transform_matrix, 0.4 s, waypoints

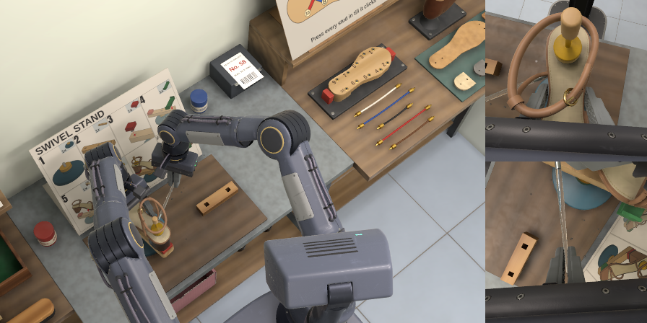R 571 -108 920, -9 14 -99, 82 57 0, 4. L 522 25 927, -50 -8 -86, -16 99 0, 51. Base. Camera -161 325 2590, 35 -32 -88, -62 -78 4
right matrix: -0.563 0.822 -0.093 0.571 0.810 0.570 0.140 -0.108 0.168 0.004 -0.986 0.920; gripper: 0.004
left matrix: -0.855 -0.157 -0.495 0.522 -0.133 0.988 -0.083 0.025 0.502 -0.005 -0.865 0.927; gripper: 0.051
base: 0.000 0.000 0.000

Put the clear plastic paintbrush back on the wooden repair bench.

right matrix: -0.563 0.821 -0.096 0.563 0.808 0.571 0.144 -0.124 0.173 0.003 -0.985 0.919; gripper: 0.000
left matrix: -0.854 -0.160 -0.494 0.522 -0.137 0.987 -0.082 0.025 0.501 -0.002 -0.865 0.926; gripper: 0.033
